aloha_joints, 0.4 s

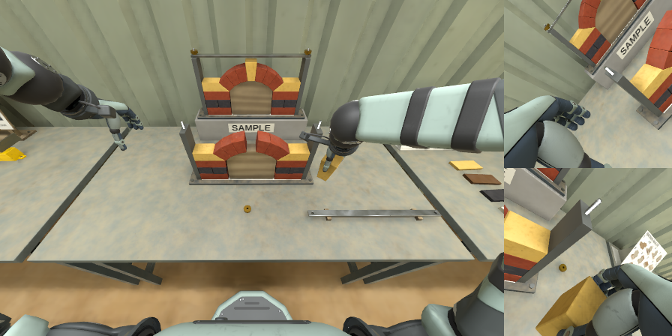R joints 156 16 28 114 55 -12 23, 500 -246 224, -1 -1 -100, 78 -62 0, 52, tips 13 5 105, 18 70 105, 4 70 105, -10 70 102. L joints 163 50 44 100 69 -18 -45, 494 320 332, 0 0 -100, -100 1 0, 74, tips 13 4 105, 18 -83 105, 3 -83 105, -10 -83 102. Torso joints 723. Base. Head 0 48. Camera 133 1 605, 67 0 -74, 0 -100 0
[2.836, 0.865, 0.765, 1.750, 1.196, -0.322, -0.790, 0.92, 0.013, 0.004, 0.105, 0.018, -0.083, 0.105, 0.003, -0.083, 0.105, -0.010, -0.083, 0.102, 2.725, 0.277, 0.489, 1.995, 0.965, -0.206, 0.405, 0.65, 0.013, 0.005, 0.105, 0.018, 0.070, 0.105, 0.004, 0.070, 0.105, -0.010, 0.070, 0.102, 0.723, 0.000, 0.000, 0.000, -0.001, 0.837]

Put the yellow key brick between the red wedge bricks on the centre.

[2.837, 0.866, 0.765, 1.751, 1.196, -0.322, -0.791, 0.92, 0.013, 0.004, 0.105, 0.018, -0.083, 0.105, 0.003, -0.082, 0.105, -0.010, -0.083, 0.102, 2.694, 0.143, 0.586, 1.765, 0.893, -0.338, 0.232, 0.46, 0.014, 0.038, 0.099, 0.017, 0.049, 0.101, 0.003, 0.059, 0.103, -0.010, 0.065, 0.101, 0.723, 0.000, 0.000, 0.000, -0.001, 0.836]
